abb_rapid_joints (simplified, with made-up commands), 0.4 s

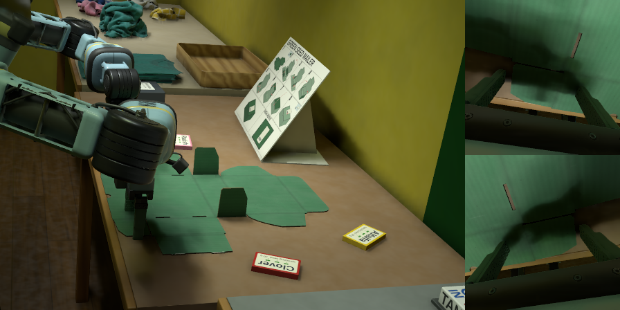R joints 110 38 -102 118 77 -77 82, 409 -136 14, -1 3 -100, 0 -100 -3, 110. L joints 101 41 -91 120 72 -84 80, 410 145 14, 1 -3 -100, 0 -100 3, 110. Torso joints 387. Base. Camera 186 -1386 660, 30 89 -36, 95 -27 12
T_ROB_R: MoveAbsJ [109.9,38.3,-101.7,118.3,76.9,-76.7,81.8], v10, fine, tool0;
T_ROB_R: g_MoveTo 109.9;
T_ROB_L: MoveAbsJ [100.8,40.6,-91.4,119.5,71.7,-83.9,80.0], v10, fine, tool0;
T_ROB_L: g_MoveTo 110.0;
Set_torso [387.1];
Set_base [0.0,0.0,0.0];

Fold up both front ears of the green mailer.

T_ROB_R: MoveAbsJ [110.1,37.6,-100.4,118.5,77.8,-76.6,81.9], v40, fine, tool0;
T_ROB_R: g_MoveTo 109.2;
T_ROB_L: MoveAbsJ [101.2,39.5,-90.2,119.8,72.9,-84.2,80.9], v40, fine, tool0;
T_ROB_L: g_MoveTo 109.7;
Set_base [0.0,0.1,0.0];
